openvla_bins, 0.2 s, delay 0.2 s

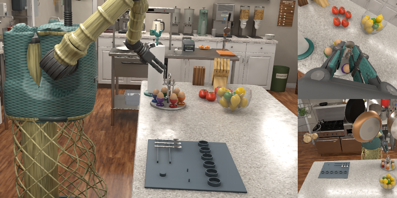R 70 -183 2192, 70 59 39, 28 27 -92, 21. Base. Camera 665, 4 -96 -28

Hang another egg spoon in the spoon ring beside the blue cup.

128 128 128 128 128 128 28 128 128 128
